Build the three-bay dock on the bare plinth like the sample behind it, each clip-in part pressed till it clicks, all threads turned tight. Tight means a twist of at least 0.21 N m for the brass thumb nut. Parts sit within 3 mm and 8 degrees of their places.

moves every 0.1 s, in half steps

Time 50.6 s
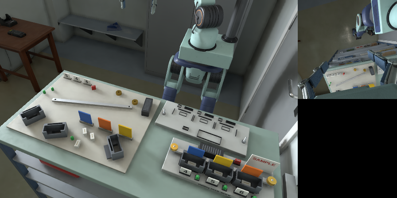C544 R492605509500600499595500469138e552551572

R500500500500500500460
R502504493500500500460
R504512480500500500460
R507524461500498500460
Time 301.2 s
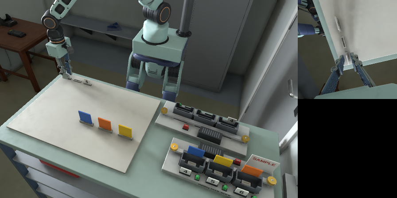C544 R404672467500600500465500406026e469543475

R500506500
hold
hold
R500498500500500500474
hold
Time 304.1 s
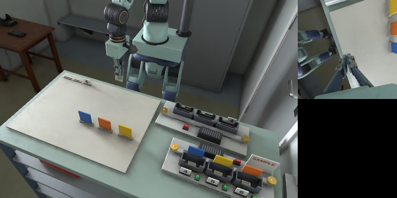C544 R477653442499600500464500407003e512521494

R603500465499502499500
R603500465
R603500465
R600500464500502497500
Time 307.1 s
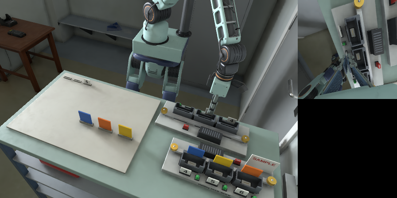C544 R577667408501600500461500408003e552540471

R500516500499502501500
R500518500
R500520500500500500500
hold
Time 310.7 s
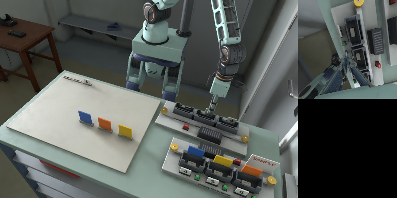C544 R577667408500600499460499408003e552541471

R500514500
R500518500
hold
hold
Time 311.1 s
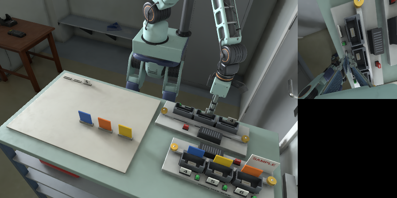C544 R577667408499600499460499408003e553541471

R499512499500500497500
R500506497
R499506496500502497500
R500506494
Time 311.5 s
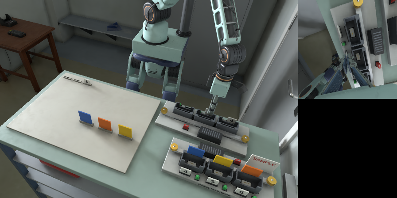C544 R577667408501600500459500409003e552541470

R500506500
R498506504499498501500
R498506510500494500500
R497506511500494500500
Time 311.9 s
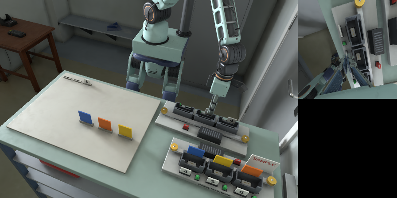C544 R577667408501600499462499408003e552540471

R498506507
R501506504503502500500
R503506497503504500500
R505506493501504501500
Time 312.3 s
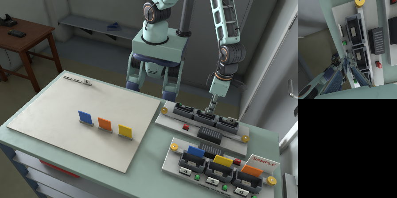C544 R577667409501600500461500408003e552540471

R502506493500502500500
R497506497
R496506501
hold
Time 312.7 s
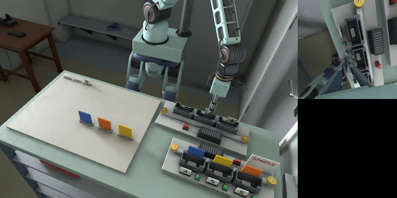C544 R577667408501600499460500408003e552541471

hold
R499500501
R499496501
R500492500
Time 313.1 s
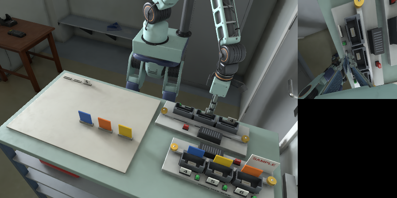C544 R577667408501600500460500408003e552540471

R501492499
hold
hold
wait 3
R497504500
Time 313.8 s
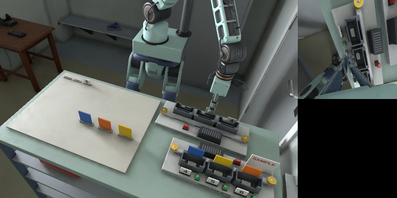C544 R577666408501600500460500408003e552540471

R497508500
R499510499500498500500
R500512500
R500512500
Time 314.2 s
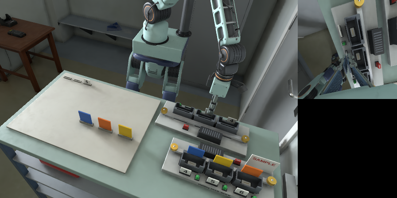C544 R577667408500600500461500408003e552541471

R500518500
hold
hold
R499512499499502499500
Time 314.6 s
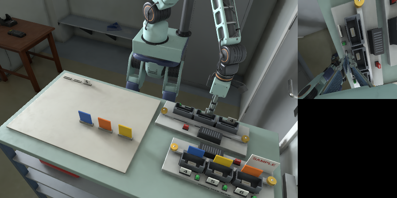C544 R577667408500600500461500408003e553541470

R499506496
R499504496500502500500
R500504494500502500500
R500504500
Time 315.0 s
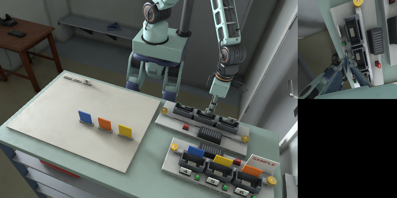C544 R577667408500600500460500409003e552541470

R498504504499498499500
R497504508500494500500
R497504511500494500500
hold
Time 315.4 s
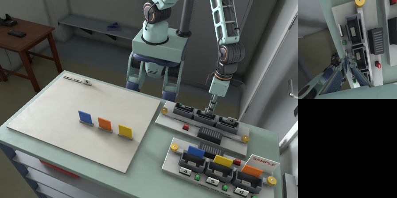C544 R576667409501600498462499407003e552540471

R503506503501500501500
R506506497503504500500
R506506492
R502506493500502500500
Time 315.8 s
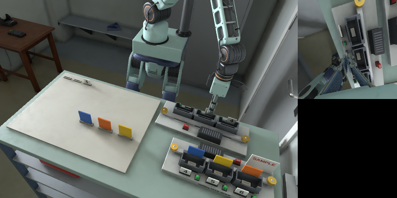C544 R577667408501600500461500408003e552541471

R497506497
R496504501
hold
R499504501
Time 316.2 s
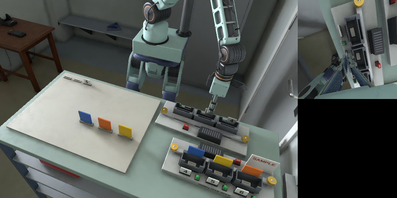C544 R577667408500600499460499408003e552541471

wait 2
R499500501
R499496501
R501492499
R501492499
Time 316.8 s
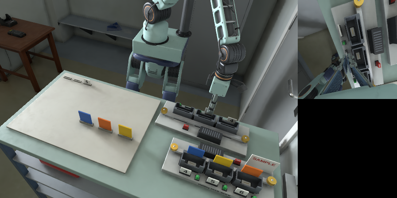C544 R577666408500600499460500408003e552540471

R501496499
hold
hold
R500500500
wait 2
R496502501
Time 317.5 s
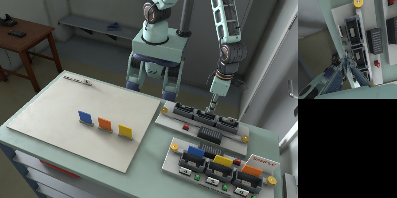C544 R577666408500600499460500408003e552540472

R494506503
R494510503
R499514501
R500514500
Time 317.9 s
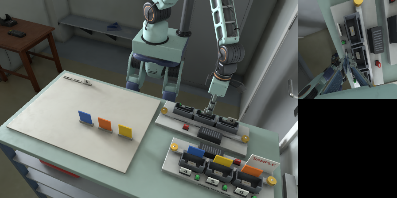C544 R576667409500600499460499408003e552540471

R500518500
hold
hold
R500512497
R500506497
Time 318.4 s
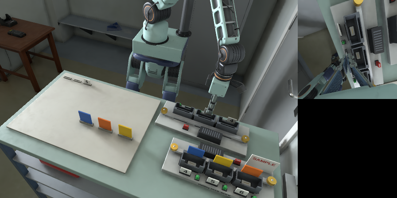C544 R576667409500600500460500408003e552541471

R500506494499502499500
hold
R500506500500500500500
R498506504500498500500
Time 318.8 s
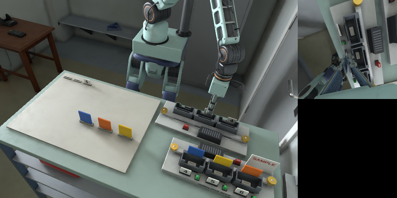C544 R576667408500600500460500408003e552541471

R497506508500494500500
R497506511500494500500
R500506508
R501506504503502500500
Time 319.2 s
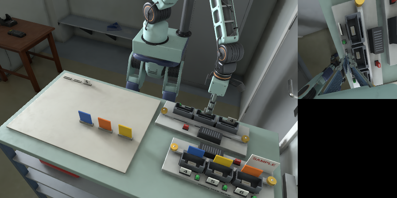C544 R576667409501600498462498407003e551540472

R504506499503504500500
R506506495501504501500
R502506496
R499506499499498499500
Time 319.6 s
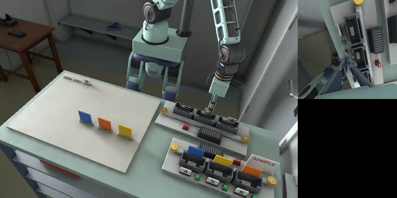C544 R576667409500600499460499408003e552541471

hold
R499506501
hold
hold
R499500501
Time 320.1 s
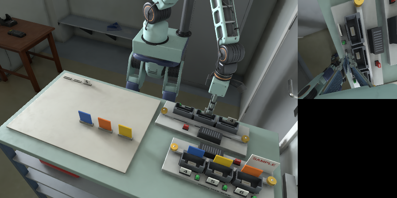C544 R576667409500600499461499408003e552540471

R499496501
R500492500
R501492499
hold
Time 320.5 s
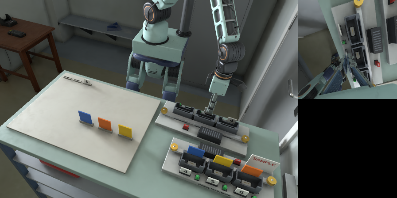C544 R576666409500600499461499408003e551540472

hold
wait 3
R507500496
R513500493501502501500
R510500496
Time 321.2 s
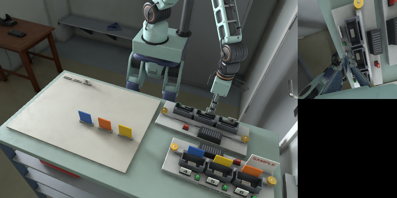C544 R578666408500600500460500408003e552540471

hold
hold
hold
hold
hold
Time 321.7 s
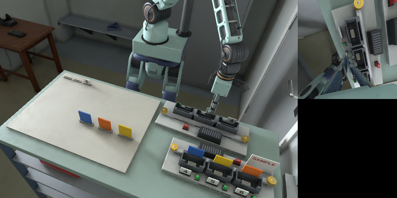C544 R578666408500600500460499408003e553541471

R501504499
R501508499
R501512499
R500512500499500499500
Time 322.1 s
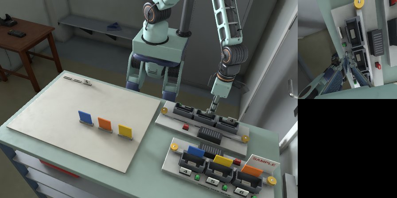C544 R578668408500600499460499408003e553541471

R500512500
R500512500
hold
hold
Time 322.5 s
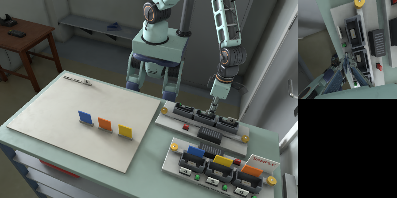C544 R578669408500600499460499408003e553542470

R500504500500500500510
R500504500500500500507
hold
R500500500
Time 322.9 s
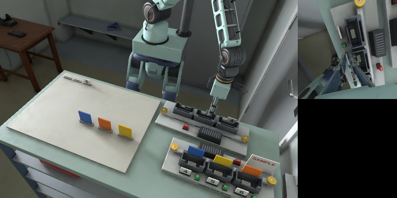C544 R578670408501600499460499408013e553542470

R500498500
R500484500
R499466501
R491446502
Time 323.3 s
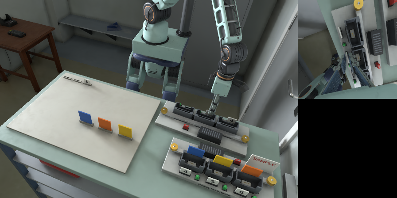C544 R578665408501600499460499408013e553540471

R477434508
R446446518
R415468529503498500513
R401486534
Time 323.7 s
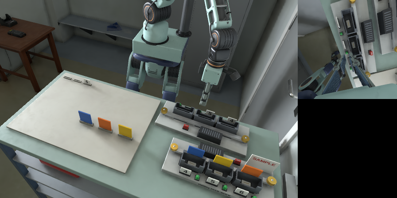C544 R564655412501600499461500408021e544533478

R397494535
R400498536
R400498536
R398500534501498501500
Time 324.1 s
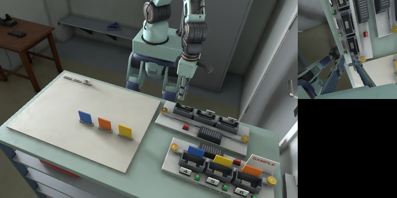C544 R542654420501600499461500408026e533526484

R398500534
R400500533
R400500536
R399500536501498501500
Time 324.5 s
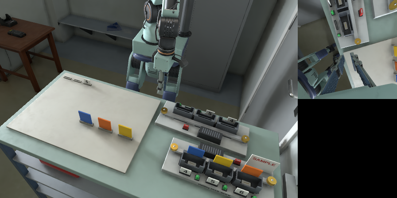C544 R520654427501600500462500407026e525523489

R399500536
R399500536
R401500534499498501500
R400500533
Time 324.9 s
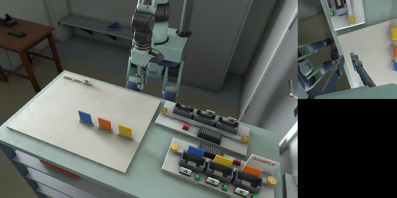C544 R498654435501600499464499407026e517522493

R400500533501498501500
R400500533
R398500534
R398500534
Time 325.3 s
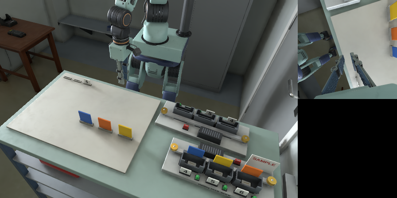C544 R476654442500600499464499407026e512522493

R398500534
R398502534501498501500
R400502533
R401506534
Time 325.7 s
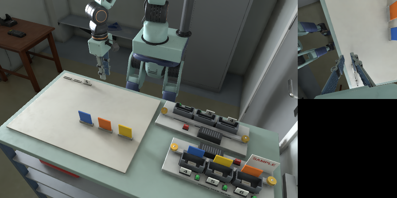C544 R454655449500600500465500406026e505524489

R401510534
R407520532499498501500
R414530528
R435540521
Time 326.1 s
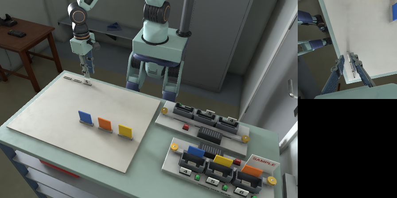C544 R434660456500600499466499406026e494528482

R461544514
R483538505
R496526501
R501514499
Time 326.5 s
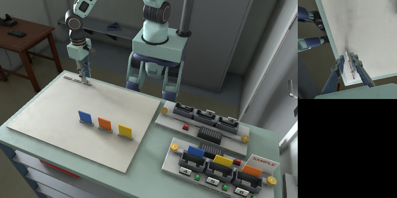C544 R431667457500600499466499406026e487533477

hold
hold
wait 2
R500506500
R501512501501502501500
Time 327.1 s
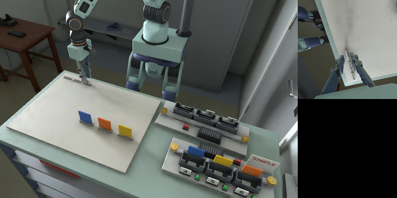C544 R431668457500600499466499406026e487533477

R501518501
R500520500
R500518500
R500512500
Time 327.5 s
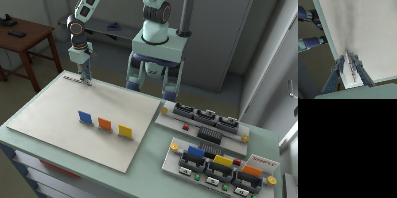C544 R431672457499600500465500406026e485535475

hold
hold
R500500500500500500474
hold
